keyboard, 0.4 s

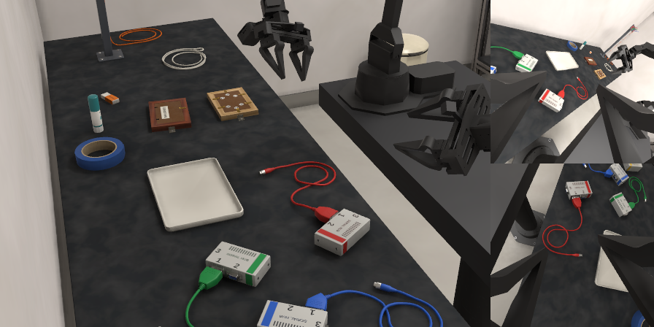R 73 558 1272, 14 79 -60, -66 -38 -65, 66. L 231 489 883, -76 34 55, 45 -35 83, 66. Camera 773, -2 52 86, 100 4 0

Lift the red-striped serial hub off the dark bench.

R> a17 f32 s100 i12 q31 j17
